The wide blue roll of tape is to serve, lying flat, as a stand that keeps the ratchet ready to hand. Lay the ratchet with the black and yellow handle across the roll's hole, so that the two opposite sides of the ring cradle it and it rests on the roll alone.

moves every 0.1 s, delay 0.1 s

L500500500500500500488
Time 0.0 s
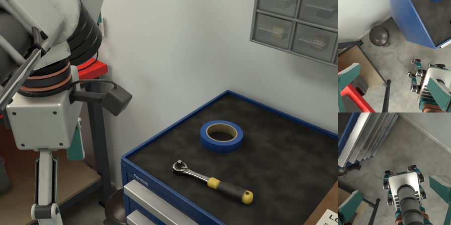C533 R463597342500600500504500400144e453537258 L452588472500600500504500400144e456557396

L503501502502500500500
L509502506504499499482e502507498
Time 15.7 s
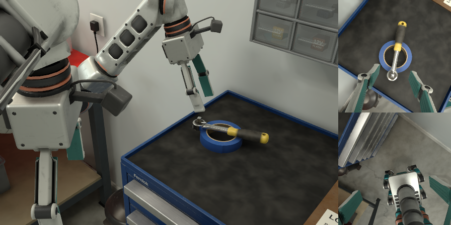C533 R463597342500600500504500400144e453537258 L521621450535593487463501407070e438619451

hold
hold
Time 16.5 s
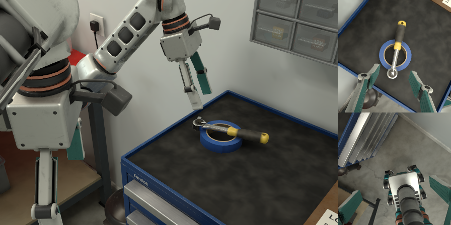C533 R463597342500600500504500400144e453537258 L520620450534593487463500407070e437618452

hold
hold
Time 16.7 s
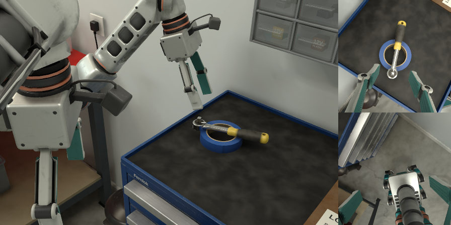C533 R463597342500600500504500400144e453537258 L520620450534593487463500407070e437618452

done
